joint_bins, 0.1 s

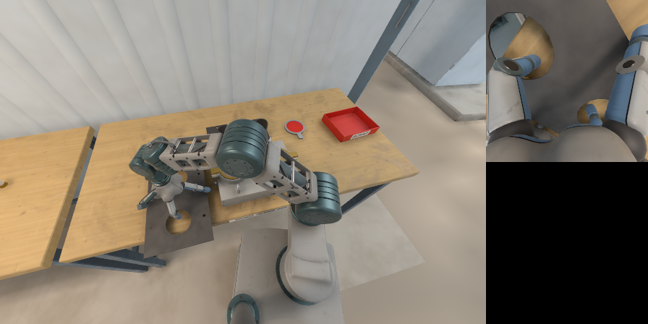R joints 1 -88 43 76 0 60 65, 250 469 29, 0 0 -100, 93 37 0, 126, tips 0 -72 157, 124 0 138, 0 72 157, -124 0 138. Torso joints 574. Base. Head 7 55. Camera 11 173 685, 56 7 -82, 13 -99 0

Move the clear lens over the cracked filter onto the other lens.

127 129 122 127 128 135 128 199 128 128 128 128 128 128 128 128 128 128 128 128 128 128 128 128 128 128
